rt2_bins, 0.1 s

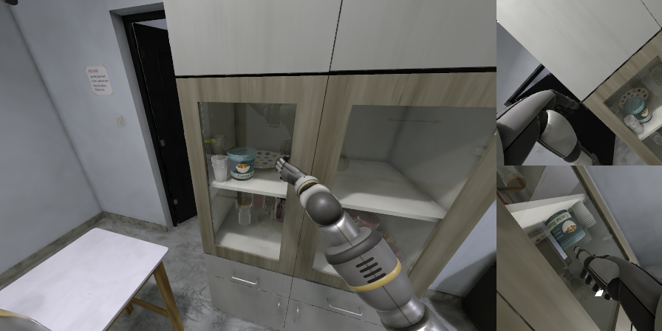R 654 7 1263, 96 -17 22, 19 98 -7, 0, tips 54 81 67, 20 68 88, 4 71 93, -11 66 89, -26 57 76. L 356 377 1609, 43 4 -90, -90 -4 -43, 81, tips 13 10 103, 18 -89 104, 3 -89 105, -11 -90 102, -24 -88 86. Camera 134 25 1483, 88 25 -41, 27 -96 0

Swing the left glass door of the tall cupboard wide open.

0 135 129 127 134 137 122 255 128 128 128 128 128 128 128 128 128 128 128 128 128 128 128 128 128 128 128 128 128 0 128 128 128 128 128 128 128 128 128 128 128 128 128 128 128
